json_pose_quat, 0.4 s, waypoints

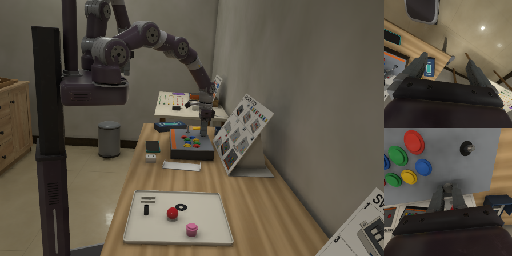R 540 -28 930, 0 -1 -100, 33 94 -1, 23. L 235 373 1169, 0 0 -100, 0 100 0, 94. Base. Camera -138 -1321 1380, 41 87 -28, 91 -41 7
{"right": {"position": [0.540, -0.028, 0.930], "rotation": [0.000, -0.167, -0.986, 0.003], "gripper": 0.023}, "left": {"position": [0.235, 0.373, 1.169], "rotation": [0.001, 0.000, -1.000, 0.000], "gripper": 0.094}, "base": [0.000, 0.000, 0.000]}

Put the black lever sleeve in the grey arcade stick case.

{"right": {"position": [0.526, -0.045, 0.971], "gripper": 0.026}}
